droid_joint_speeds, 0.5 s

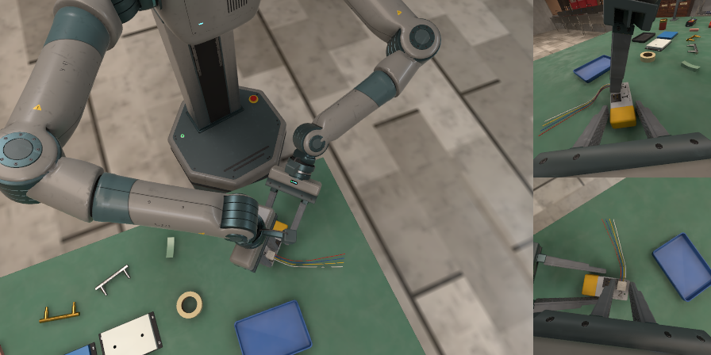R joints 99 40 -112 95 90 -59 20, 694 -213 871, 21 15 -97, 58 -81 0, 32. L joints 76 17 -101 100 -152 37 -121, 653 -168 838, 47 -67 -57, -82 -58 0, 63. Torso joints 659. Camera 795 -298 1696, -31 21 -93, 53 85 1

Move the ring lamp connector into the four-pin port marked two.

[0.03, 0.02, 0.01, 0.02, 0.02, -0.03, 0.00, 0.75, 0.03, 0.03, 0.01, 0.06, 0.02, 0.03, 0.01, 0.51, 0.001]
